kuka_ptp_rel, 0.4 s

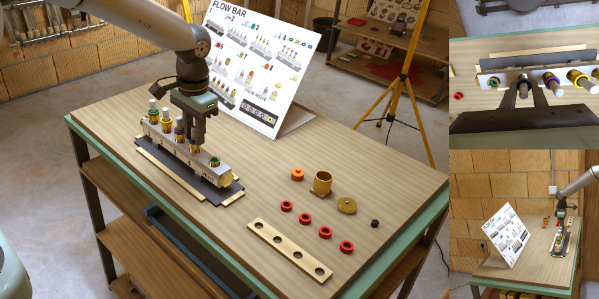R joints 2 27 -3 98 2 55 -6, 560 -38 133, 0 0 -100, -1 100 0, 28. Torso joints 543. Base. Camera 84 -653 668, 55 59 -59, 74 -67 2

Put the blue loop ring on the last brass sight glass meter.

GRIP(37.7)
